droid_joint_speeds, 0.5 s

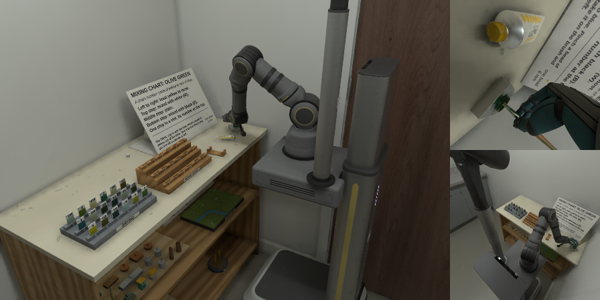R joints -16 46 -30 122 40 -45 -78, 484 -239 860, 6 -95 -31, 98 11 -14, 4, tips 12 31 104, 17 47 106, 3 49 105. Torso joints 535. Base. Camera -331 1160 1535, 47 -75 -46, -86 -52 -3

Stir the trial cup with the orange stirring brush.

[0.02, 0.03, -0.01, -0.07, 0.00, 0.04, -0.01, 1.00, 0.000, 0.000, 0.000, 0.000, 0.000, 0.000, 0.000, 0.000, 0.000, 0.000, 0.000, 0.000, 0.000]
